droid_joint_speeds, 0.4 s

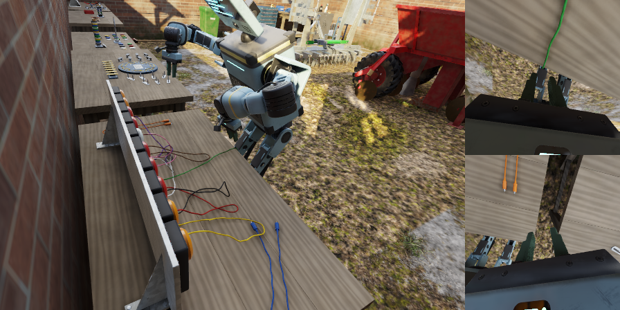R joints 134 74 -96 129 -81 93 -149, 385 -323 226, 8 2 -100, 42 -91 1, 32. L joints 129 52 -125 140 -81 65 -88, 251 201 79, -34 -9 -94, 25 -97 0, 24. Torso joints 424. Base. Camera 787 1077 686, -43 -70 -57, -88 47 9

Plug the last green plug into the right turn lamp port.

[-0.01, 0.00, -0.01, 0.00, -0.01, -0.01, 0.00, 0.71, -0.43, -0.04, 0.00, -0.14, -0.40, -0.10, 0.06, 0.82, 0.002, 0.000, 0.000, 0.000]
